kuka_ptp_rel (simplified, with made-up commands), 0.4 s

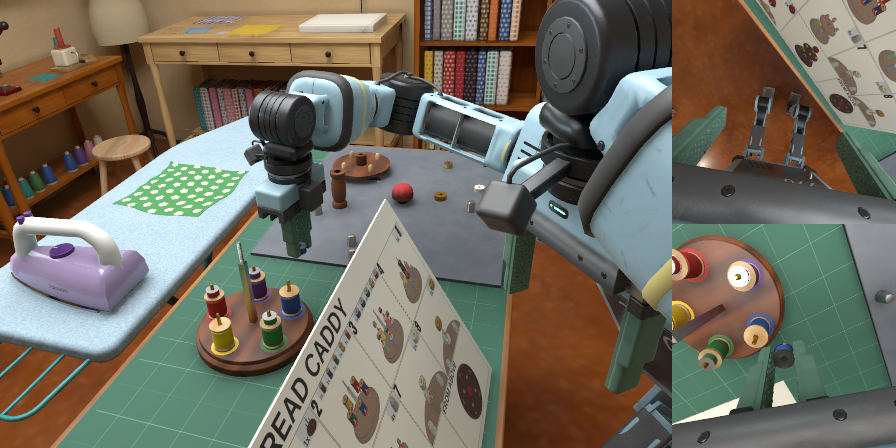R joints -41 111 88 106 100 -103 -91, 469 -392 135, 0 0 -100, -78 -62 1, 20. L joints 144 18 -64 102 -59 115 -83, 362 54 299, 0 0 -100, 0 -100 0, 110. Torso joints 355. Base. Camera 618 301 592, -25 -82 -52, -94 33 -7

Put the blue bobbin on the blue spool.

R: PTP_REL {A1 -1.81, A2 4.71, A3 -1.78, A4 -3.49, A5 -1.26, A6 3.50, A7 -2.23}
R: GRIP(16.0)
L: PTP_REL {A1 -0.02, A2 0.07, A3 0.01, A4 0.03, A5 0.01, A6 0.00, A7 -0.03}
